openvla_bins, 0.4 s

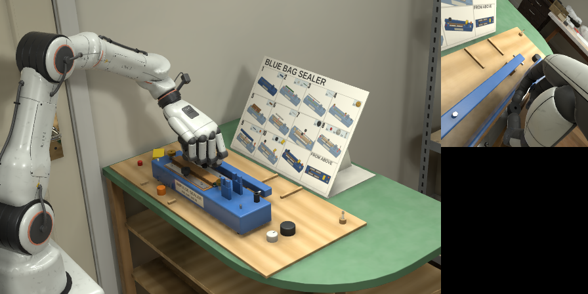R -46 53 1891, 7 90 43, 79 22 -57, 7, tips 22 46 154, 27 86 157, 9 63 99, -14 58 88, -31 58 79. Base. Camera 960, -5 -90 -44

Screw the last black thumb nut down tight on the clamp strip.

128 128 128 128 128 128 29 126 119 130 127 138 130 128 128 128 128 128 128 128 128 128 128 128 128
